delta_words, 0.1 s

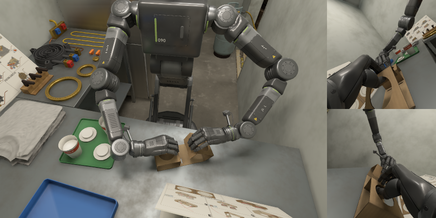R 31 704 380, 61 78 12, 76 -63 17, 14, tips 15 31 125, 21 62 125, 4 60 125, -13 63 122, -28 65 109. L 114 681 390, -73 66 -16, 65 75 13, 0, tips 15 -40 123, 19 -52 125, 4 -52 125, -13 -53 122, -29 -57 109. Base. Camera 763, 0 76 65, 100 0 0

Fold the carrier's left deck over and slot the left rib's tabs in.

R left 1 down 8 away 1 tipleft 1 close 14t500500500i500500500m500491496r500500500l500500500 L right 1 down 1 near 2 ccw 1t505470485i501518491m500510494r502506497l501503499 B500500500
